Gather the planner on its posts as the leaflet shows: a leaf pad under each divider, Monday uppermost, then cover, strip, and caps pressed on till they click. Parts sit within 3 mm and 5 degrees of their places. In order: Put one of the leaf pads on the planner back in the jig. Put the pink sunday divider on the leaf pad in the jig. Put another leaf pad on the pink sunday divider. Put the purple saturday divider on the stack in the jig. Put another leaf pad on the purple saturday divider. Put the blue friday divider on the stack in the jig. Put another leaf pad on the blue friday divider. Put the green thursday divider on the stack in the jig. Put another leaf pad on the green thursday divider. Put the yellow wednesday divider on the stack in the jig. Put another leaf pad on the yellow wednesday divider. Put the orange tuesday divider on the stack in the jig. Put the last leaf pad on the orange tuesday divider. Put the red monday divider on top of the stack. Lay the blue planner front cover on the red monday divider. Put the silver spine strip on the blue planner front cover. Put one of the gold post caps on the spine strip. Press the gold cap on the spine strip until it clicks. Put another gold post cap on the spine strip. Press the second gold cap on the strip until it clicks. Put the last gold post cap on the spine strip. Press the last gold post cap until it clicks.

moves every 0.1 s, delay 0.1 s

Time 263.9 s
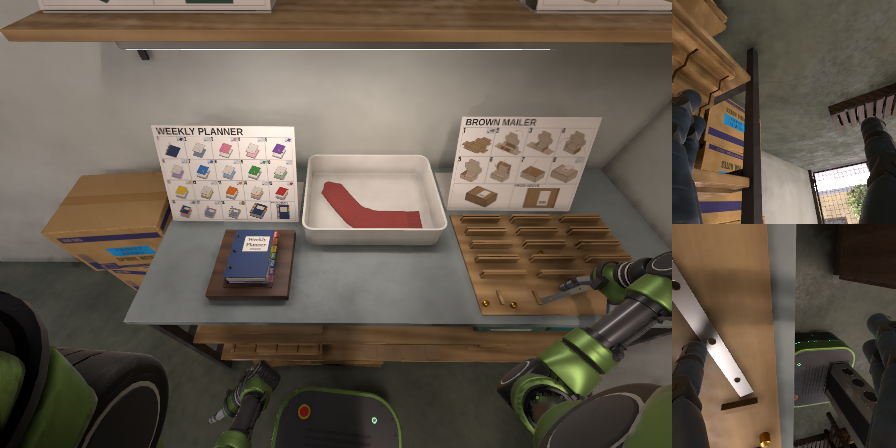C553 R663670308502598478507478403126t500425646i512574646m488574646e597647260 L417765269452587513448484416126t500575645i512426647m488426647e450654221 E506553

R503499488
R501498493
R500496498
R499488500
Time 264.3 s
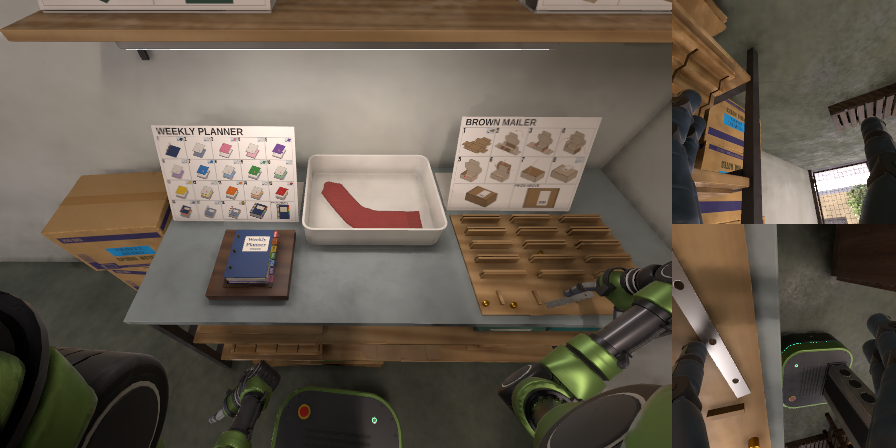C553 R664670305502597478507478403126t500425646i512574646m488574646e598647259 L417765269452587513448484416126t500575645i512426647m488426647e450654221 E506553

R499479500
R499470500
R499468499
R499476499
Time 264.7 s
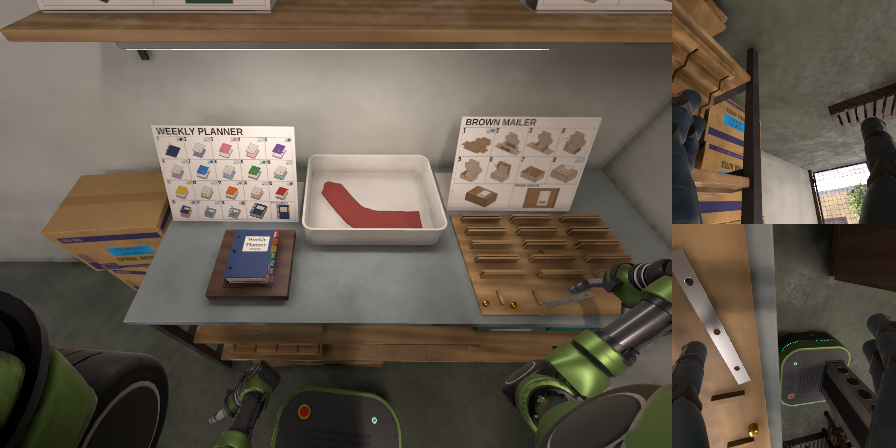C553 R664663305502597478507478403126t500425646i512574646m488574646e599646260 L417765269452587513448484416126t500575645i512426647m488426647e449654221 E506553

R499487499
hold
hold
hold
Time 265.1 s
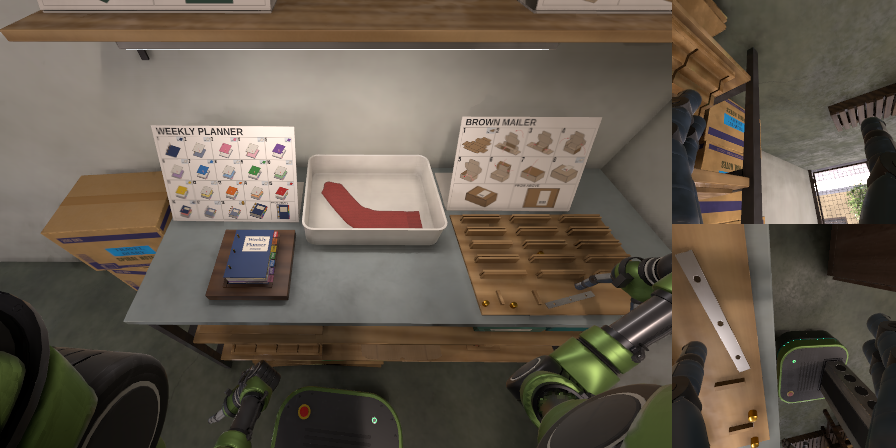C553 R664658305502597478507478403126t500425646i512574646m488574646e601645261 L417765269452587513448484416126t500575645i512426647m488426647e450654221 E506553

hold
R498499501501500500500t500509500i500491500m500491500
R498500502502499500500t500512500i500487500m500487500
R497500504503498500500t500511500i500489500m500488500
R497500504503498500500t500510500i500489500m500489500
R496500504503498501500t500511500i500489500m500488500
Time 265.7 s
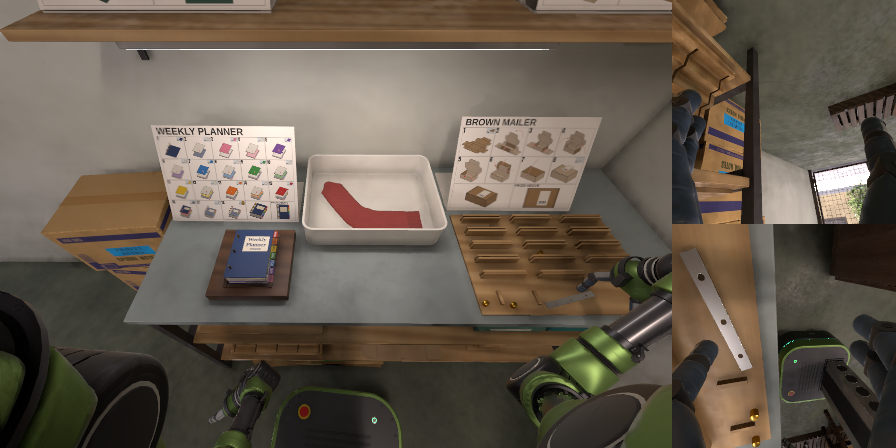C553 R664659306502598479508479403109t500436646i512562647m488562647e601645261 L417765269452587513448484416126t500575645i512426647m488426647e449654221 E506553

R496500504503498501500t500510500i500489500m500488500
R496501504503498501500t500510500i500489500m500489500
R497501505503498500500t500510498i500488495m500488494
R496501505503498500500t500510494i500488491m500488489
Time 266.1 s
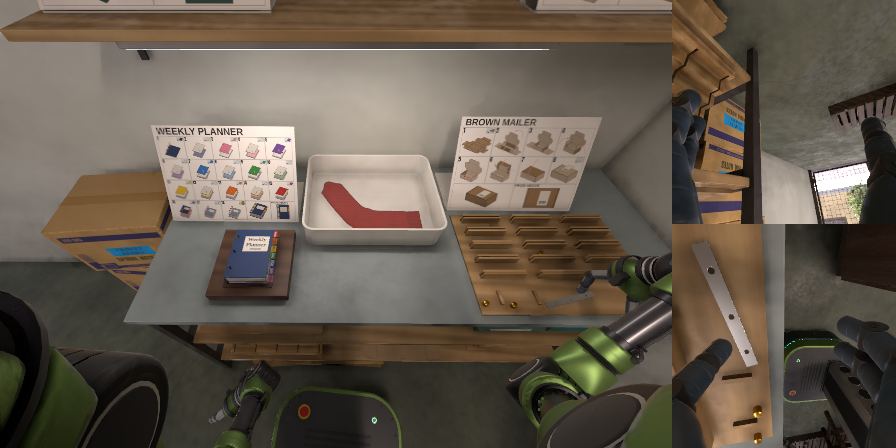C553 R663659308502598483510482402083t500448646i512549647m488548647e601645261 L417765269452587513448484416126t500575645i512426647m488426647e450654221 E506553

R496500505503498500500t500512489i500487485m500487485
R496501504502498500500t500513485i500489488m500489489
R497501504502498500500t500512489i500490493m500490494
R497502504503498501500t500511494i500490498m500490498
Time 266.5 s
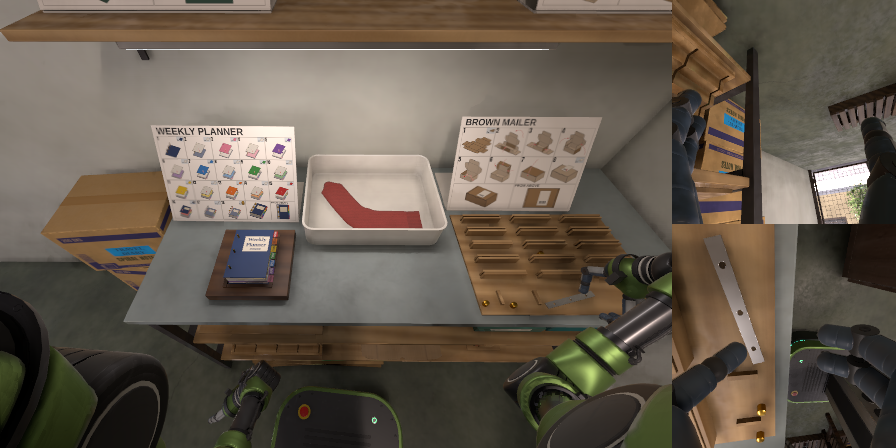C553 R662660310502599486513486402050t500464635i512532633m488531632e600645261 L417765269452587513448484416126t500575645i512426647m488426647e450654221 E506553

R497502504503498501500t500510499i500495500m500495500
R497502503503498500500t500505500i500495500m500495500
R497502503502498500500t500505500i500495500m500496500
R497502504502498500500t500502499i500498500m500498500
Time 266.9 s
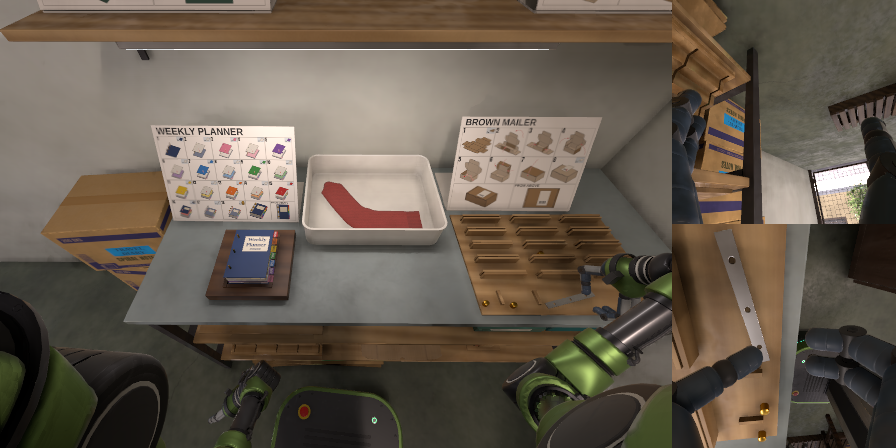C553 R661661312501599488515488402030t500476630i512523631m488523631e600646260 L417765269452587513448484416126t500575645i512426647m488426647e450654221 E506553

R497502504502498500500t500507497i500495498m500496498
R497503504503499500500t500502499i500498499m500499500
R497503503503499500500t500504498i500496499m500496499
R497503503t500499502i500500501m500500501
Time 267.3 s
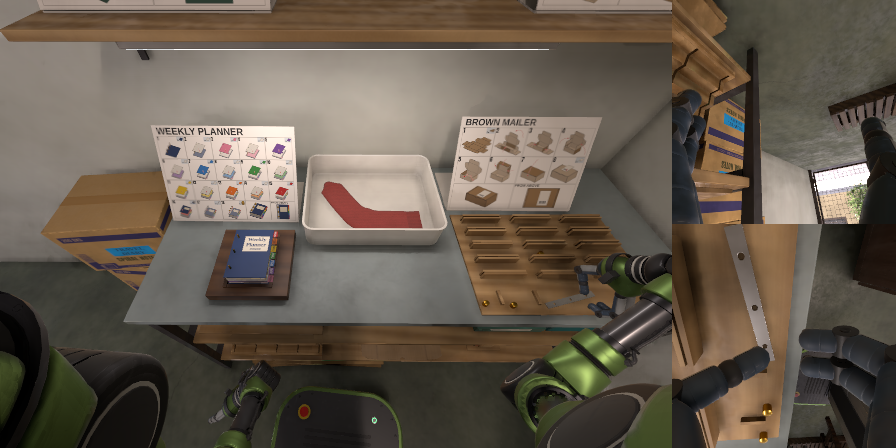C553 R660662313501600491517491402020t500481628i512519630m488519630e599646260 L417765269452587513448484416126t500575645i512426647m488426647e450654221 E506553

R497503503502498500500i500501501
R497504503502498501500
R497504502
R498504502502499500500
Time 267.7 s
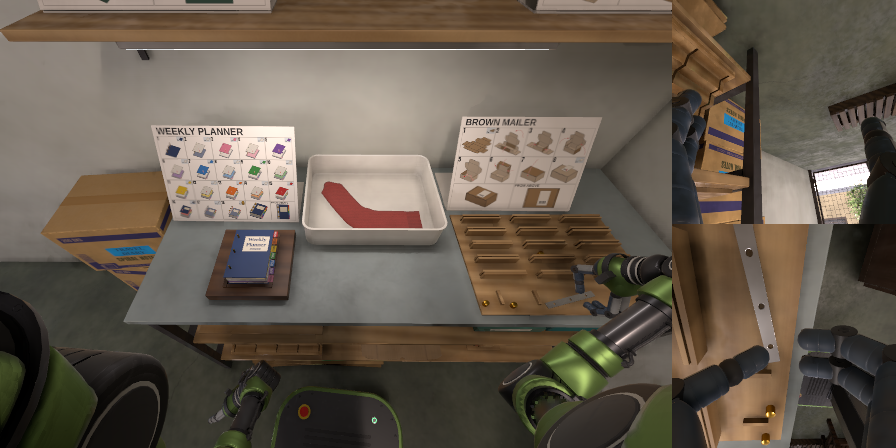C553 R660663315501600493519493402021t500480630i512519630m488518630e598647260 L417765269452587513448484416126t500575645i512426647m488426647e450654221 E506553

R498504502502499500500
R497504502502499500500
R497504502502499500500
R497504502502499500500
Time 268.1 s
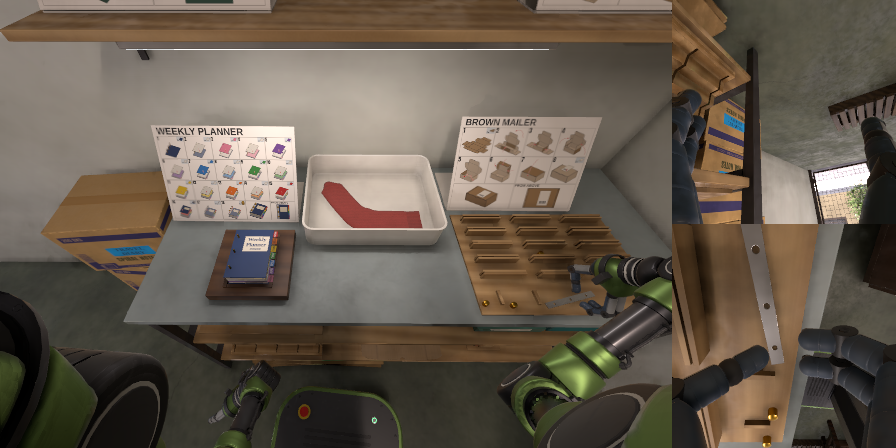C553 R659665316501600495520495402021t500480630i512519630m488518630e597647259 L417765269452587513448484416126t500575645i512426647m488426647e450654221 E506553

R498504502
R498504502501499500500
R498505502501499500500
R498505502502498500500
